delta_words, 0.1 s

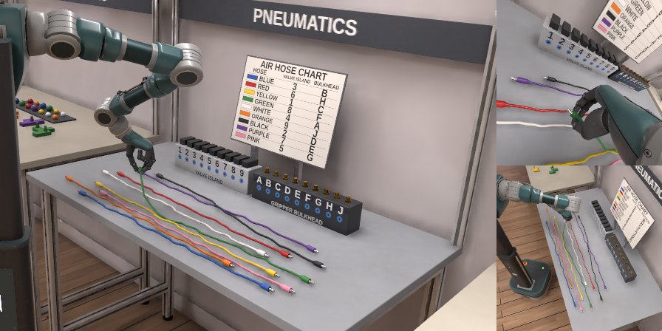R -322 634 1759, -2 100 0, 93 2 37, 9, tips 16 36 123, 23 62 125, 6 59 124, -10 42 56, -22 42 51. Base. Camera 714, 2 32 95, 100 -6 0

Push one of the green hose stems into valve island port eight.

R right 40 down 2 near 9 cw 12 close 9t500511497i499495499m500494498r500500500l500500500 B500500500
